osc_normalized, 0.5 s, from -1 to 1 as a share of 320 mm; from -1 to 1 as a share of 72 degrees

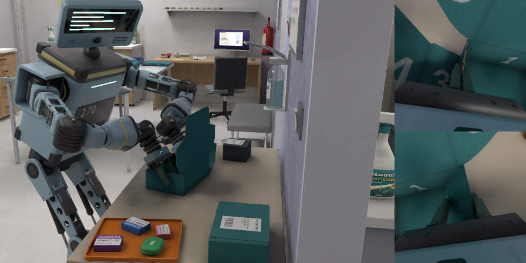R 549 -132 51, 58 -1 -81, -1 -100 1, 50. L 559 84 39, 71 0 -70, -1 -100 0, 2. Base. Camera 1273 -1457 672, -41 87 -28, 91 43 1

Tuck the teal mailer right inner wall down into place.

[0.000, -0.028, -0.003, 0.001, -0.002, 0.001, 0.91, 0.000, 0.000, 0.000, 0.000, 0.000, 0.000, 1.00, 0.000, 0.000, 0.000]
